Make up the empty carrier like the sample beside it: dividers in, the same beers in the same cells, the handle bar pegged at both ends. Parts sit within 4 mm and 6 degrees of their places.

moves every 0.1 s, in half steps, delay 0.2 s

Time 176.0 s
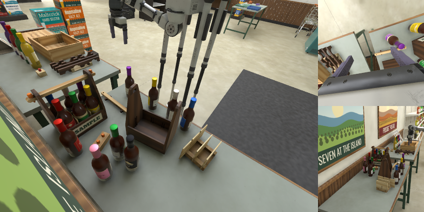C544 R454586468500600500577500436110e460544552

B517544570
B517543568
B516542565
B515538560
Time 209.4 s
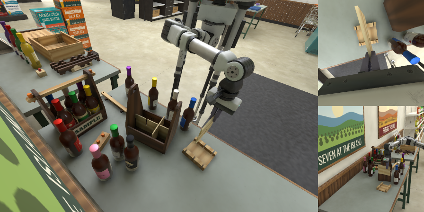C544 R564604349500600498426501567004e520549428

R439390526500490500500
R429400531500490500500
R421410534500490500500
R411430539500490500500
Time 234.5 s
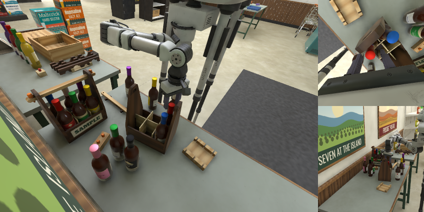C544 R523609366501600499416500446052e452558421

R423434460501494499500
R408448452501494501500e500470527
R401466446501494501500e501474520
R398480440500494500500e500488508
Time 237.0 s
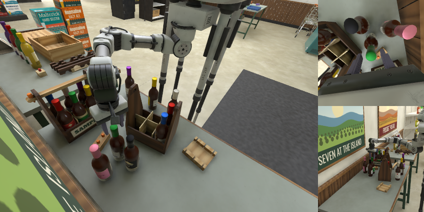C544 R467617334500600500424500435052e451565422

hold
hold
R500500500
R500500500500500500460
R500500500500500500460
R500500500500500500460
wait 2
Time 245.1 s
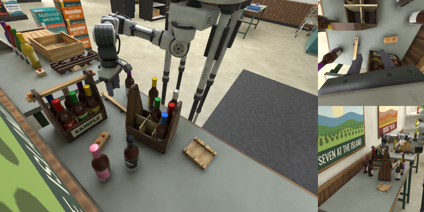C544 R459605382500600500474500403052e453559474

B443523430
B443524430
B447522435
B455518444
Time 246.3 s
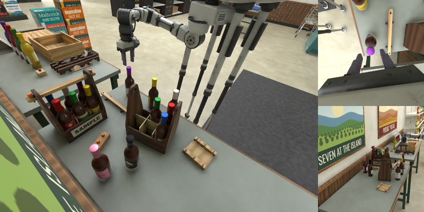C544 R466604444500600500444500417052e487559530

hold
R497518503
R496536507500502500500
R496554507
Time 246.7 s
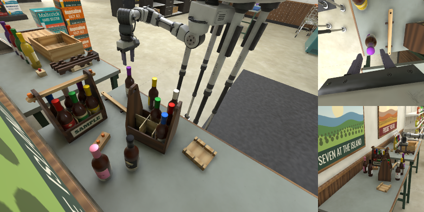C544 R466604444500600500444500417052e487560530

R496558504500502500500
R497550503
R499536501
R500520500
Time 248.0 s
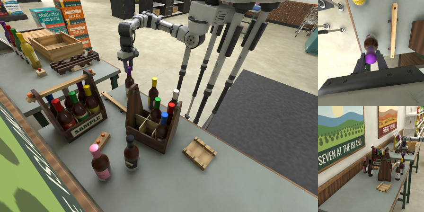C544 R465618445500600500443500418028e487566532

R500488500
R501470499
R507440493
R516412479499498501500
R528396463
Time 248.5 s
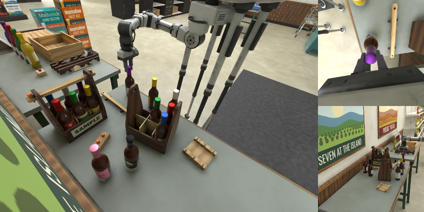C544 R465615445500600500443500418028e487563531

R538392448499496501500
R549394437
R556396429500496500500
R558400423499494501500
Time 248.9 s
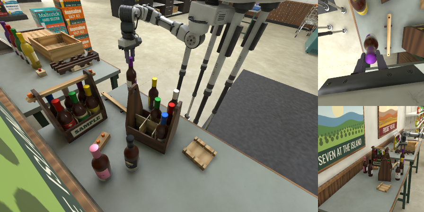C544 R470598439500600500444500417028e486555526

R560406422499494501500
R561410418499494501500
R561412415500494500500
R560416409499494501500
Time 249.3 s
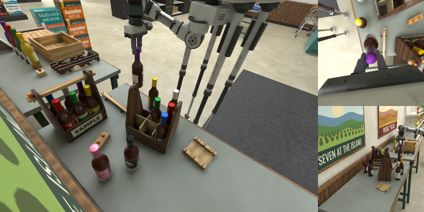C544 R483576422500600500447500415028e484539506

R557422406499496501500
R551430401499496501500
R540438396499496501500
R521456390499494501500
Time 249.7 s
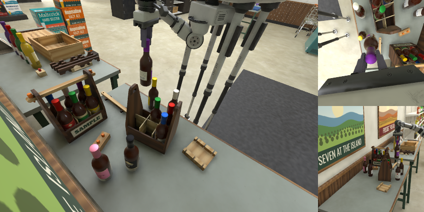C544 R495560403500600500450500413028e486528485

R497476390
R473506398499496499500
R457538410
R452572427500498500500
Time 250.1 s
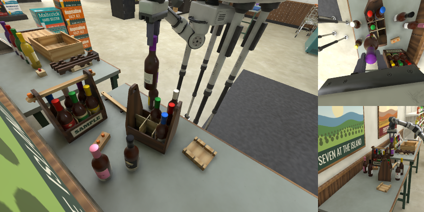C544 R498552381499600500453500412028e491526462

R455598449
R466610466
R476612481
R487598494
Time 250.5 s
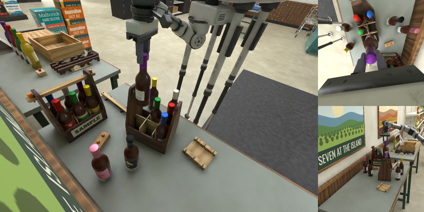C544 R489568367500600499454499411028e489536453

R493578499
R499546501
R500518503
hold
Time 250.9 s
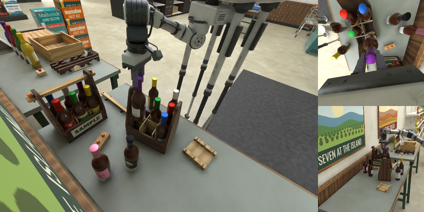C544 R487587365500600499454499411028e485543454

R500496500
hold
R497500503
R489506509
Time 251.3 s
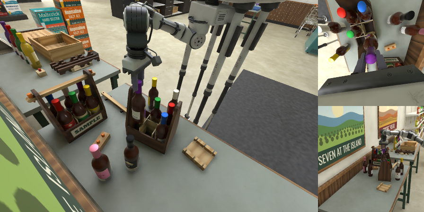C544 R487588365500600500454500411028e485544454

R485518511
R488528508
R494538503
R500544500
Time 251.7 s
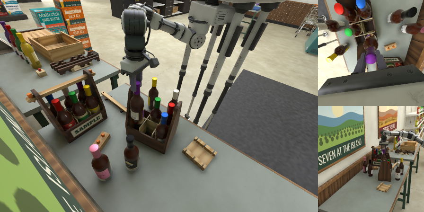C544 R484592367500600499454499411028e484546456

R500554500
R500562500
R500566500
R501566501
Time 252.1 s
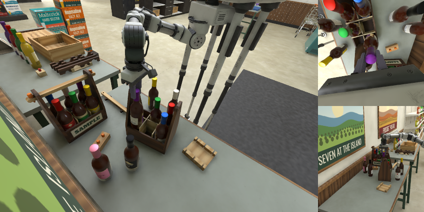C544 R484603367500600499454499411028e482551456

R501554501
R499540501
R500522500
hold
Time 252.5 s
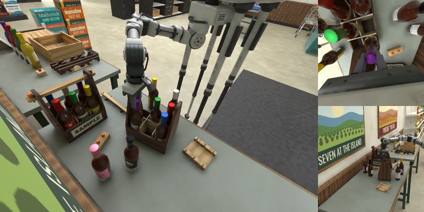C544 R484615367500600499454499411028e480557457

hold
hold
R500504500500498500524
hold
hold
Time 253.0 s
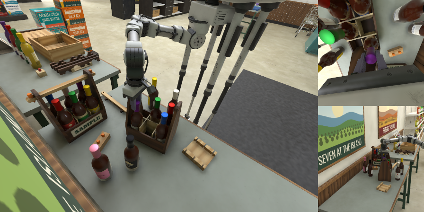C544 R484616367500600499454499411028e480557456

hold
hold
hold
hold
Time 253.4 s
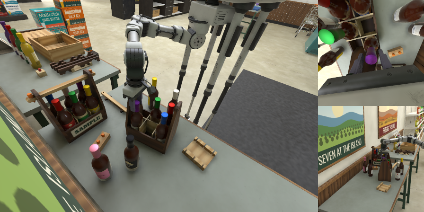C544 R484617367500600499455499411052e480557456

hold
R500488500
R500470500
R502446507
R507426517
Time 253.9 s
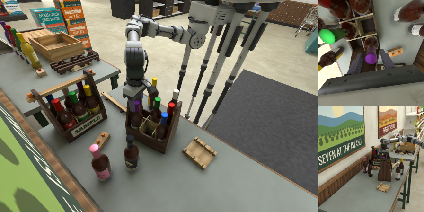C544 R484614367500600499455499411052e480556456

R516418536500496500500
R523420561500494500500
R533434586500492500500
R538450604501492499500
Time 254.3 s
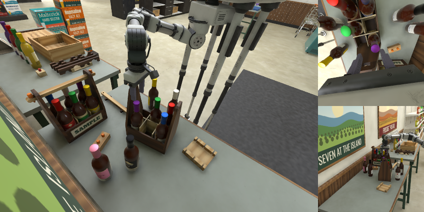C544 R487599374499600499457499410052e481548463

R541472613501490499500
R543490617501490499500
R543508617501492499500e501496609
R541526615501494499500
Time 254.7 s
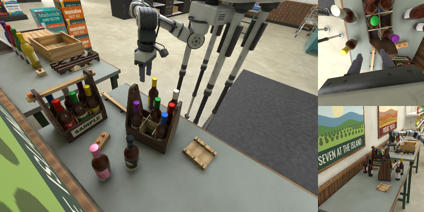C544 R495592396499600499463499407052e479544483

R537544603
R531558585501498499500
R521562557
R511556529
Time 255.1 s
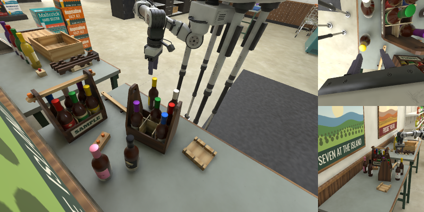C544 R503600416500600499465499406052e480546503

R503538508
R501518501
hold
R500500500
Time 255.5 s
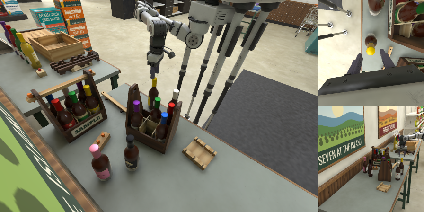C544 R504608420500600500466500406052e480550506

hold
hold
R500512500501500501500
R500526500
R501540501
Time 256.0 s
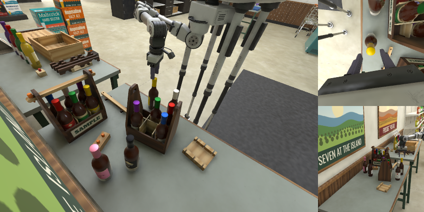C544 R504608420500600500466500406052e480550506

R500544500
R500538500
R500526500
R500514500
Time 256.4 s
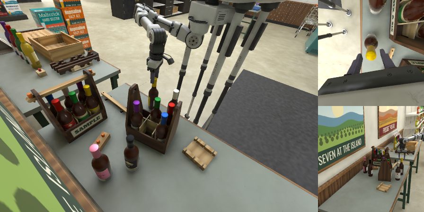C544 R504616420500600500466500406052e479554506

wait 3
R500500500500500500460
R500500500500500500460
R500500500500500500460
hold
hold
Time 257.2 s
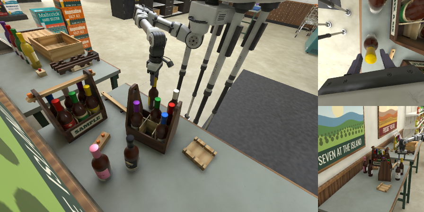C544 R504618420500600500466500406052e478554505

R500500500500500500460
R500500500500500500472
hold
R500490500
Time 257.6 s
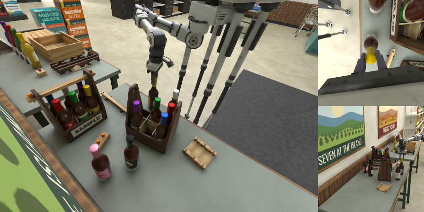C544 R504618420500600500466500406027e478554506

R500472500
R500440494
R502410486499502501500
R506386473499504501500
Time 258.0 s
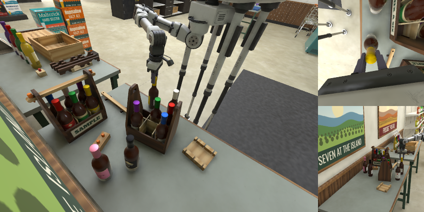C544 R504613420500600501466501406027e479552505

R505374461497506500500
R503372452497508500500
R500376443499508501500
R497384435499508501500
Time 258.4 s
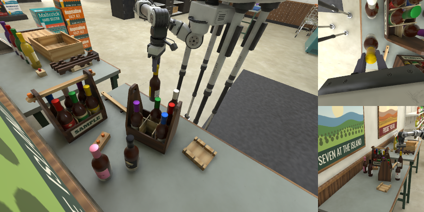C544 R505589413500600500462500408027e481541499

R490392427499508501500e513462423
R480414417499508501500e505488411
R470442408499506501500
R463480410497504500500
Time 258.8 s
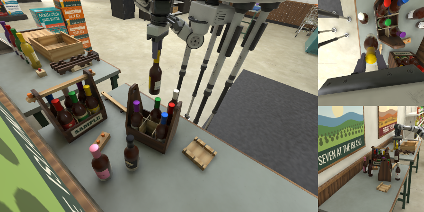C544 R503568398499600501457500410027e484533482

R463512421499504501500
R472536445
R483546471
R491538492
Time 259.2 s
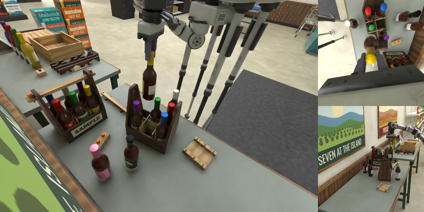C544 R496568382499600500454500411027e485534468

hold
hold
R501496501
hold
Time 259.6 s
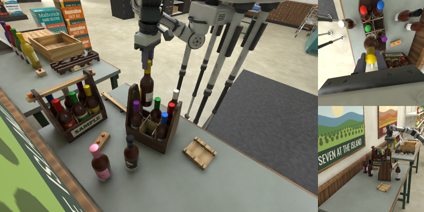C544 R495574381499600500454499411027e484537467

R497502503
R490510505
R488520508
R489528506500500497500
R494534503
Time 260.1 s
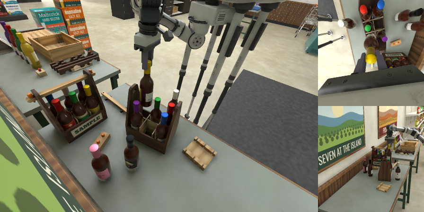C544 R494575382499600500454499411027e483538468

R499538501
R500542500
R500542500
R500542500
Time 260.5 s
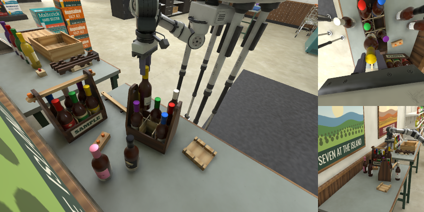C544 R493583382500600500454500411027e481542470

R501542501
R501544501
R500548500
R500554500
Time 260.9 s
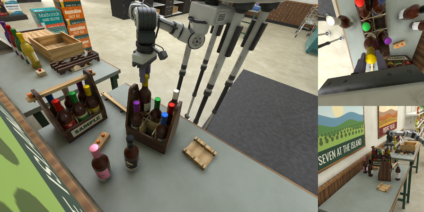C544 R493593382500600500454500411027e480546470

R500560500
R500566503
R500566503
R499556501
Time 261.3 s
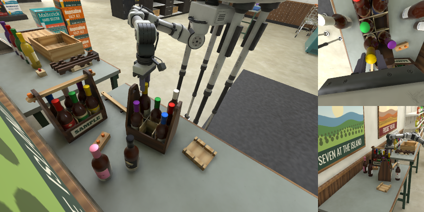C544 R493605382500600500454500411027e478552471

R500540500
R503520500
R501506501
R500502500
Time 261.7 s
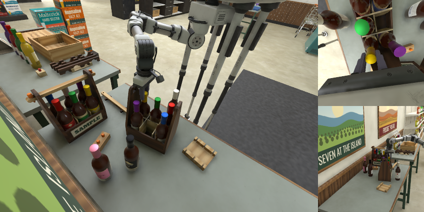C544 R493616382500600500454500411027e477557470

R500502500500500500500
R500502500
R499504501500500500525
hold
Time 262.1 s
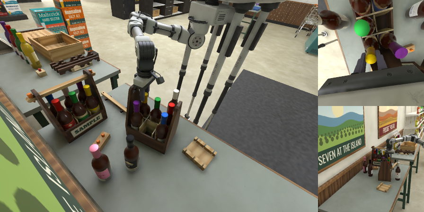C544 R493616382500600500454500411027e477557470

hold
hold
R500504500
hold
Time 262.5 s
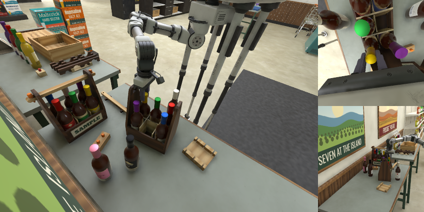C544 R493616383500600500454500411037e477557471

hold
hold
R500490500
R500472500
